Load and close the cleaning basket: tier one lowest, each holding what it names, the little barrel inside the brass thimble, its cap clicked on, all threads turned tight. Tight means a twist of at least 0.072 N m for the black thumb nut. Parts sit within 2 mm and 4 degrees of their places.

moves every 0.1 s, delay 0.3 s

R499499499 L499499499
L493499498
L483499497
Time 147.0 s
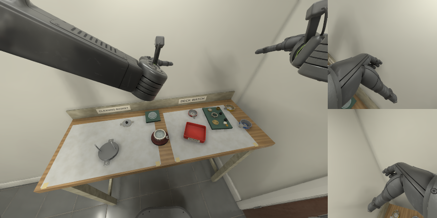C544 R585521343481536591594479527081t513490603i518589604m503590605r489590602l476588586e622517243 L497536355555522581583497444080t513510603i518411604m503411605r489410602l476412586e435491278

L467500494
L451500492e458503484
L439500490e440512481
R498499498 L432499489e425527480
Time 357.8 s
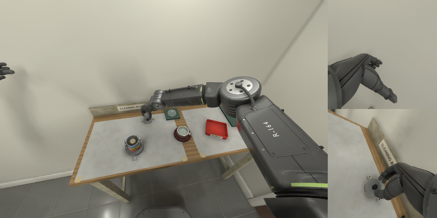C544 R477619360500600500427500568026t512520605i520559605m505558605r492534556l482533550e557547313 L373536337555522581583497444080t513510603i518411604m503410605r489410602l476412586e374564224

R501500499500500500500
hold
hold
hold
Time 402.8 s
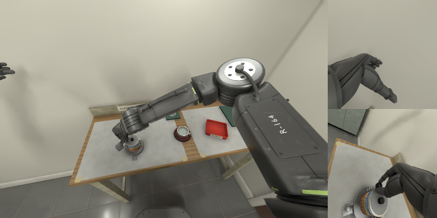C544 R457606315500600501413500550005t511527605i514551605m506537560r492534554l482534548e548534311 L373536337555522581583497444080t513510603i518411604m503410605r489410602l476412586e374564224

Rt498497500i502503500
Rt492499500i507501500
Rt488503500i511497500
Rt488506500i511495500
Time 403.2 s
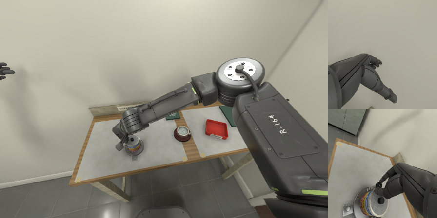C544 R457606315500600501413500550010t514523605i513555606m506537560r492534554l482534548e548534311 L373536337555522581583497444080t513510603i518411604m503410605r489410602l476412586e374564224

Rt494507499i506494499
Rt501509499i500492499
Rt507510499i495490498
Rt508509499i495491498
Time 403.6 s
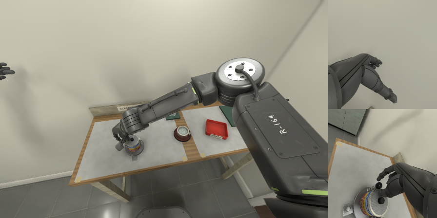C544 R457606315500600500413500550006t501526605i524552606m506537560r492534554l482534548e548534311 L373536337555522581583497444080t513510603i518411604m503410605r489410602l476412586e374564224

Rt508505499i496494498
Ri496495498
Rt508504499
Rt509505498i496495497
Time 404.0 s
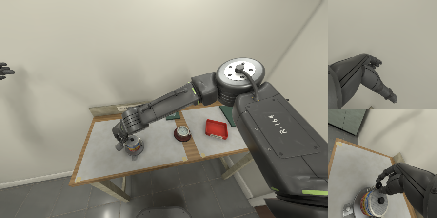C544 R457606315500600501413500550000t503532605i522547605m506537560r492534554l482534548e548534311 L373536337555522581583497444080t513510603i518411604m503410605r489410602l476412586e374564224

Ri496494497
Rt509506498i495494497
hold
Rt508508497i497492497
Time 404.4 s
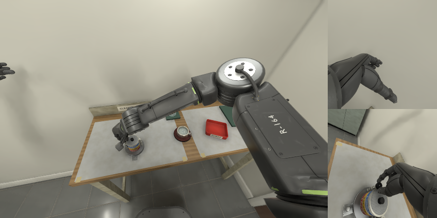C544 R457606315500600501413500550002t506529604i520549606m506537560r492534554l482534548e548534311 L373536337555522581583497444080t513510603i518411604m503410605r489410602l476412586e374564224

hold
Rt503498500i498502500
Rt502495500i499505500
Rt500496500i501504500
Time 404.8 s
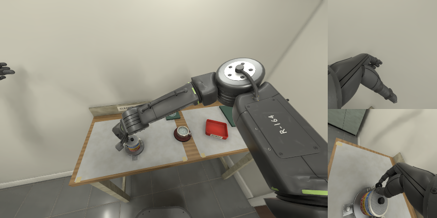C544 R457606315500600501413500550005t512527605i514551605m506537560r492534554l482534548e548534310 L373536337555522581583497444080t513510603i518411604m503410605r489410602l476412586e374564224

Rt495498500i505502500
Rt490502500i510499500
Rt487505500i511495500
Rt491507500i508494500
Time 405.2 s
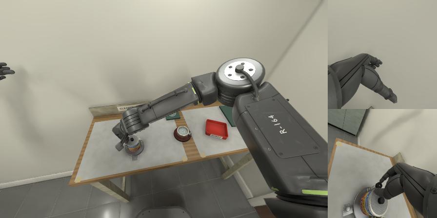C544 R457606315500600501413500550011t514523604i513555605m506537560r492534554l482534548e548534311 L373536337555522581583497444080t513510603i518411604m503410605r489410602l476412586e374564224

Rt498508499i502493499
Rt505509499i497491498
Rt508509499i495490498
Rt508505500i496494499
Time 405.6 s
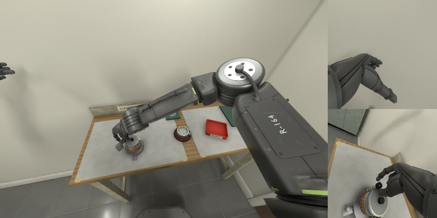C544 R457606315500600500413500550004t501527605i525551606m506537560r492534554l482534548e548534311 L373536337555522581583497444080t513510603i518411604m503410605r489410602l476412586e374564224

Ri496495498
Rt508504499i496495498
R501500499t508505498i495495497
Rt508505498
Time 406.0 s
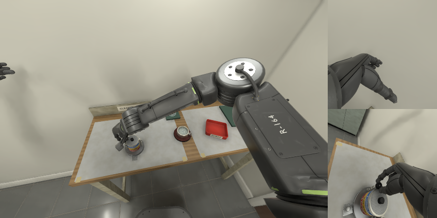C544 R457606315500600501413500550000t504531605i523547606m506537560r492534554l482534548e548534310 L373536337555522581583497444080t513510603i518411604m503410605r489410602l476412586e374564224

Rt509506497i495494497
Ri496493497
Rt508508497i496493497
hold
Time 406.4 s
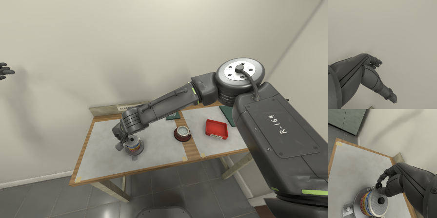C544 R457606315500600501413500550002t507528605i519550605m506537560r492534554l482534548e548534311 L373536337555522581583497444080t513510603i518411604m503410605r489410602l476412586e374564224

Rt503499500i499501500
Rt501496500i499504500
Rt501495500i500505500
Rt497497500i503503500
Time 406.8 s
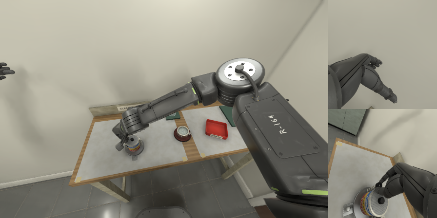C544 R457607315500600501413500550005t513527604i513551605m506537560r492534554l482534548e548534310 L373536337555522581583497444080t513510603i518411604m503410605r489410602l476412586e374564224

Rt492500500i508500500
Rt488504500i512496500
Rt488506500i510494500
Rt495507500i505493500
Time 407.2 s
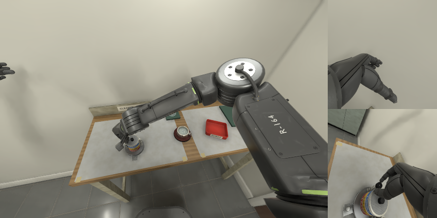C544 R457607315500600501413500550011t512523604i514556605m506537560r492534554l482534548e548534311 L373536337555522581583497444080t513510603i518411604m503410605r489410602l476412586e374564224

Rt502509500i498492499
Rt508510499i495490498
Rt509506499i495493498
hold
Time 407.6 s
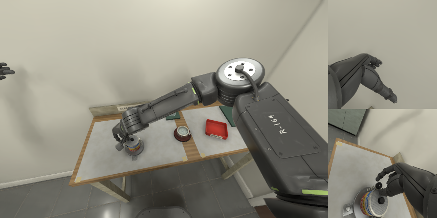C544 R457607315500600501413500550002t501528605i525549606m506537560r492534554l482534548e548534311 L373536337555522581583497444080t513510603i518411604m503410605r489410602l476412586e374564224

Rt508504499i496495498
Ri496495498
Rt508506498i495495497
Rt508506498i495494497
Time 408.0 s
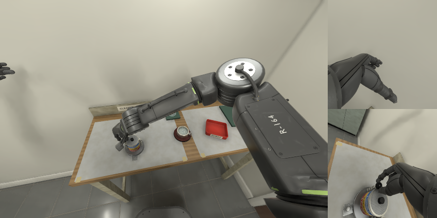C544 R457607315500600501413500550000t504530604i522547606m506537560r492534554l482534548e548534311 L373536337555522581583497444080t513510603i518411604m503410605r489410602l476412586e374564224

Rt508507497i495493497
Rt508508497
Ri498492497
Rt503500500i498501500
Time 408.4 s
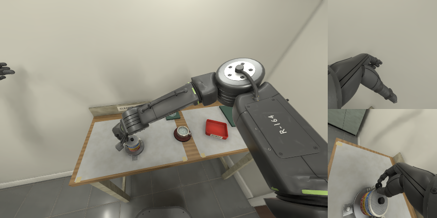C544 R457607315500600501413500550003t508528605i517550606m506537560r492534554l482534548e548534311 L373536337555522581583497444080t513510603i518411604m503410605r489410602l476412586e374564224

Rt502497500i498503500
Rt502495500i499505500
Rt499496500i501504500
Rt493498500i506502500
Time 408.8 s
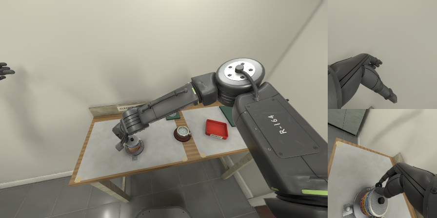C544 R457607315500600500413500550006t513526605i513552606m506537560r492534554l482534548e548534310 L373536337555522581583497444080t513510603i518411604m503410605r489410602l476412586e374564224

Rt489503500i511497500
Rt488506500i512494500
Rt493507499i507493499
Rt499508500i500493499
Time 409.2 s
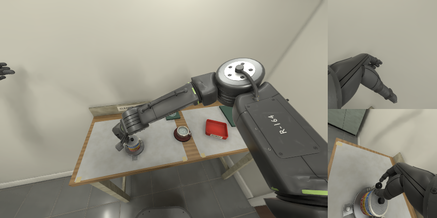C544 R457607315500600501413500550012t510522605i516556606m506537560r492534554l482534548e548534311 L373536337555522581583497444080t513510603i518411604m503410605r489410602l476412586e374564224

Rt506509499i496491498
Rt508509499i495491498
Rt508505499i496494498
Ri496495498
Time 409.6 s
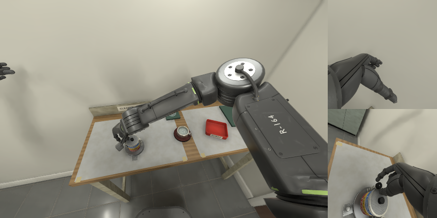C544 R457607315500600501413500550000t502530604i524548605m506537560r492534554l482534548e548534311 L373536337555522581583497444080t513510603i518411604m503410605r489410602l476412586e374564224

Rt508505499i496495498
Rt508505498i495495497
Rt509506498
Ri495494497
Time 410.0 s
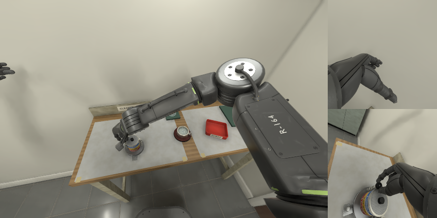C544 R457607315500600501413500550000t504530604i522548605m506537560r492534554l482534548e548534310 L373536337555522581583497444080t513510603i518411604m503410605r489410602l476412586e374564224

Rt509507498
Rt508508497i497492497
Ri498491498
Rt503498499i498502500
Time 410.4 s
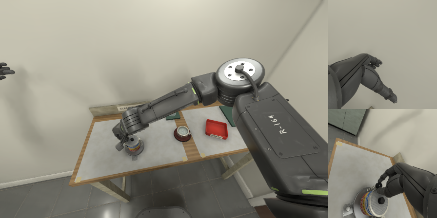C544 R457607315500600501413500550004t508528605i517551605m506537560r492534554l482534548e548534311 L373536337555522581583497444080t513510603i518411604m503410605r489410602l476412586e374564224

Rt501495500i499504500
Ri500504500
Rt496497500i504503500
Rt490501500i509500500
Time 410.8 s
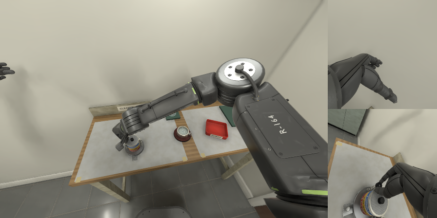C544 R457607315500600501413500550006t514526604i513552606m506537560r492534554l482534548e548534310 L373536337555522581583497444080t513510603i518411604m503410605r489410602l476412586e374564224

Rt488505500i512496500
Rt490507500i509494500
Rt496507500i503493499
Rt503509499i497491498
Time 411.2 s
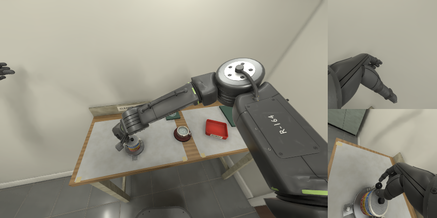C544 R457607315500600501413500550011t508523604i519555606m506537560r492534554l482534548e548534311 L373536337555522581583497444080t513510603i518411604m503410605r489410602l476412586e374564224

Rt508509499i495490498
Rt509506500i496493499
hold
Rt507505499i496495498
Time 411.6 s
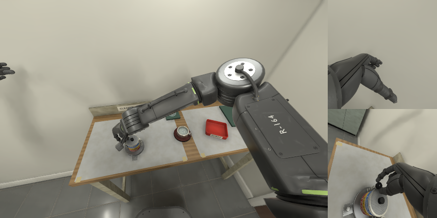C544 R457607315500600501413500550000t502531604i523547605m506537560r492534554l482534548e548534311 L373536337555522581583497444080t513510603i518411604m503410605r489410602l476412586e374564224

Rt508505498i496495497
Ri495495497
Rt509506498i495494497
Rt509507497i495493497
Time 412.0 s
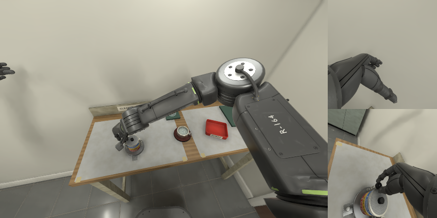C544 R457606315500600500413500550000t505530605i522548606m506537560r492534554l482534548e548534311 L373536337555522581583497444080t513510603i518411604m503410605r489410602l476412586e374564224

Rt509508497
Ri498492497
Rt504500500i498501500
Rt503497500i499503500
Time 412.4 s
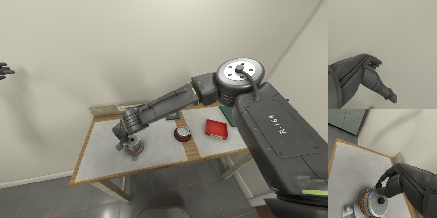C544 R457607315500600501413500550004t509527605i515551606m506537560r492534554l482534548e548534311 L373536337555522581583497444080t513510603i518411604m503410605r489410602l476412586e374564224

Rt501495500i499504500
Rt498496500i502503500
R501500499t492499500i507501500
Rt488503500i511497500
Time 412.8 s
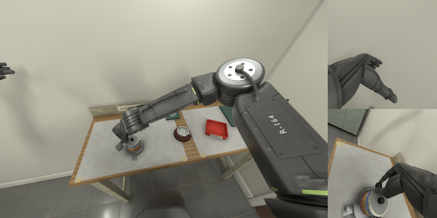C544 R457607315500600501413500550008t514525605i513554606m506537560r492534554l482534548e548534311 L373536337555522581583497444080t513510603i518411604m503410605r489410602l476412586e374564224

Rt488506500i511495500
Rt494507499i506494499
Rt501509499i499492498
Rt507510499i495490498
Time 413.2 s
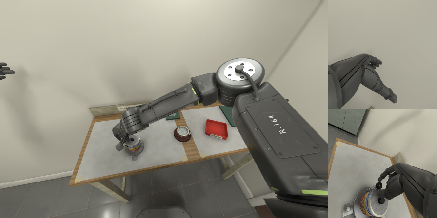C544 R457607315500600501413500550009t505524605i521554606m506537560r492534554l482534548e548534311 L373536337555522581583497444080t513510603i518411604m503410605r489410602l476412586e374564224

Rt508509499i495491498
Rt507505500i496494499
Rt507504499i496495498
Rt508504499
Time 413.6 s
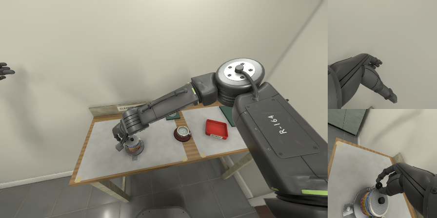C544 R457607315500600501413500550000t503531604i523547605m506537560r492534554l482534548e548534311 L373536337555522581583497444080t513510603i518411604m503410605r489410602l476412586e374564224

Rt509505498i496495497
Rt509506498i496494497
Rt509506497i495494497
Rt509507497
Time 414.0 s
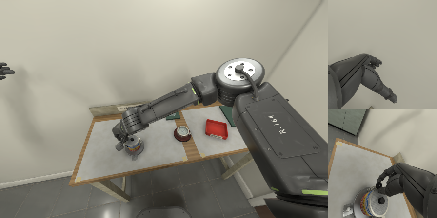C544 R457607315500600501413500550000t505530604i520548606m506537560r492534554l482534548e548534311 L373536337555522581583497444080t513510603i518411604m503410605r489410602l476412586e374564224

Ri497492497
hold
Rt502498500i498502500
Rt502495500i499505500
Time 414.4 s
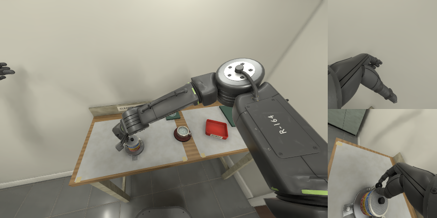C544 R457607315500600501413500550005t511527604i515551605m506537560r492534554l482534548e548534311 L373536337555522581583497444080t513510603i518411604m503410605r489410602l476412586e374564224

Rt500496500i501504500
Rt495498500i505502500
Rt490502500i510499500
Rt487505500i511495500
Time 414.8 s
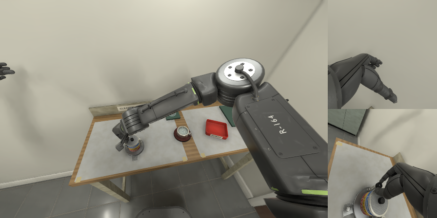C544 R457607315500600501413500550009t514524604i513554605m506537560r492534554l482534548e548534311 L373536337555522581583497444080t513510603i518411604m503410605r489410602l476412586e374564224

Rt491507500i508494500
Rt498508500i502493499
Rt505509499i497491498
Rt508509499i495490498
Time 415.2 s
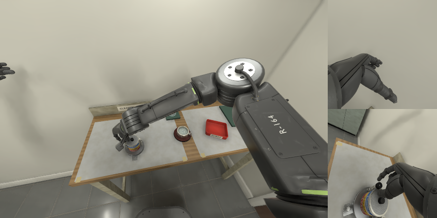C544 R457607315500600500413500550007t503525604i523553606m506537560r492534554l482534548e548534311 L373536337555522581583497444080t513510603i518411604m503410605r489410602l476412586e374564224

Rt508505500i496494499
Ri496495498
Rt508504499i496495498
Rt508505498i495495497
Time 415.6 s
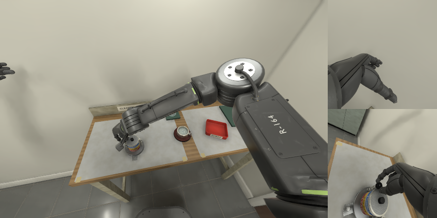C544 R457607315500600501413500550000t503532604i523546605m506537560r492534554l482534548e548534311 L373536337555522581583497444080t513510603i518411604m503410605r489410602l476412586e374564224

Rt509505497
Ri496494497
Rt508507497i496493497
Rt507508498
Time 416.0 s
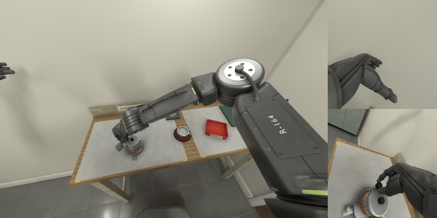C544 R457607315500600501413500550001t506529605i520549606m506537560r492534554l482534548e548534311 L373536337555522581583497444080t513510603i518411604m503410605r489410602l476412586e374564224

Rt507509498
Rt503499500i498501500
Rt502496500i498504500
Rt501495500i499505500
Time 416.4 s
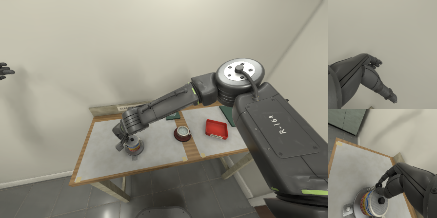C544 R457607315500600501413500550004t512527604i514551605m506537560r492534554l482534548e548534311 L373536337555522581583497444080t513510603i518411604m503410605r489410602l476412586e374564224

Rt497497500i503503500
Rt491500500i508500500
Rt488504500i512496500
Rt489506500i510494500
